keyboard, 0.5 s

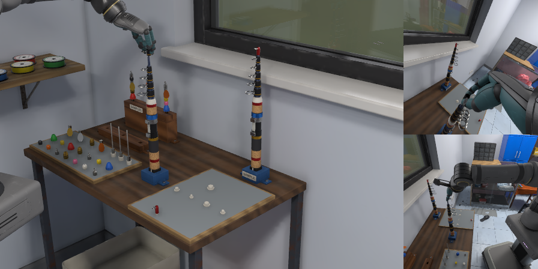R -147 368 1475, 23 92 31, 81 0 -59, 1, tips 13 30 105, 13 50 106, 5 37 56. Base. Camera 748, -1 38 92, 100 2 0

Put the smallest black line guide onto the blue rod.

> f19 s1 thumb -1 -6 2 index -1 6 2
